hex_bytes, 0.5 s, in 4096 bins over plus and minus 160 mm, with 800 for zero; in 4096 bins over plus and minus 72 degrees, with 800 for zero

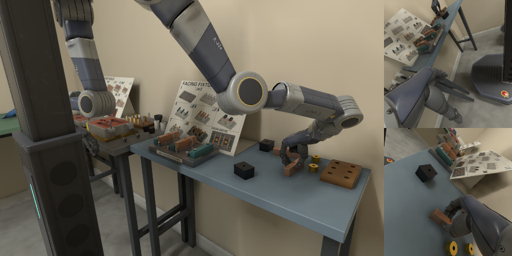R 319 354 695, 7 99 15, -67 -7 74, 13, tips 15 33 124, 24 61 125, 6 61 125, -10 40 61, -21 40 55. L -478 366 886, 0 100 0, -100 0 -1, 96, tips 15 12 123, 21 -106 124, 4 -106 125, -13 -107 122, -28 -104 102. Base. Camera 1203, -1 30 96, 100 4 0

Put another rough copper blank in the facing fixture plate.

7E281072C800800800FFF80080080080080080080080080080180B7D27FD8117E6800800800800800800000800800800800800800800800800800800800800800800800800800
